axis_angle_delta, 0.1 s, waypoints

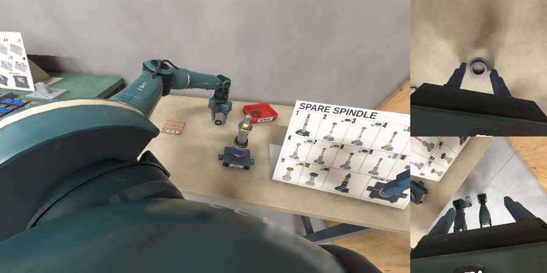R 387 -155 274, 0 0 -100, 0 -100 0, 110. L 550 432 23, 0 0 -100, 23 -97 0, 55. Base. Head 46 46. Camera 85 58 505, 48 50 -72, 72 -69 0

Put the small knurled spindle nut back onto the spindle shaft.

right position: 0.0 0.0 0.0
left position: 0.0 0.0 -0.8; rotation: 0.18 -0.94 -0.29 0.4
base: 0.0 0.0 0.1
head: -0.7 -0.3
